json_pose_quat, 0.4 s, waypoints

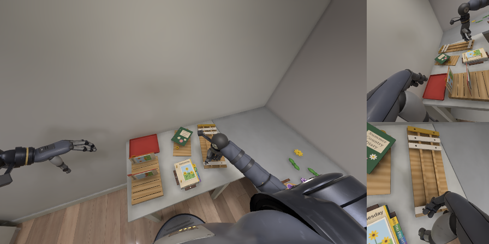R 380 -258 97, -23 42 -88, 48 -73 -48, 29, tips 14 25 124, 23 68 125, 7 69 125, -10 41 66, -21 40 59. L 484 315 281, 0 -24 -97, -51 84 -21, 96, tips 15 12 123, 21 -106 124, 4 -106 125, -13 -107 122, -28 -104 102. Base. Camera 126 -25 771, 64 -21 -74, -31 -95 0
{"right": {"position": [0.380, -0.258, 0.097], "rotation": [0.240, -0.930, -0.274, 0.053], "gripper": 0.029, "thumb": [0.014, 0.025, 0.124], "index": [0.023, 0.068, 0.125], "middle": [0.007, 0.069, 0.125], "ring": [-0.010, 0.041, 0.066], "little": [-0.021, 0.040, 0.059]}, "left": {"position": [0.484, 0.315, 0.281], "rotation": [0.032, 0.260, -0.958, 0.119], "gripper": 0.096, "thumb": [0.015, 0.012, 0.123], "index": [0.021, -0.106, 0.124], "middle": [0.004, -0.106, 0.125], "ring": [-0.013, -0.107, 0.122], "little": [-0.028, -0.104, 0.102]}, "base": [0.000, 0.000, 0.000]}

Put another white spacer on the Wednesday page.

{"right": {"position": [0.380, -0.287, 0.094], "rotation": [0.110, -0.883, -0.455, 0.037], "thumb": [0.015, 0.025, 0.124], "ring": [-0.010, 0.040, 0.065], "little": [-0.022, 0.040, 0.059]}, "left": {"position": [0.484, 0.314, 0.281]}}
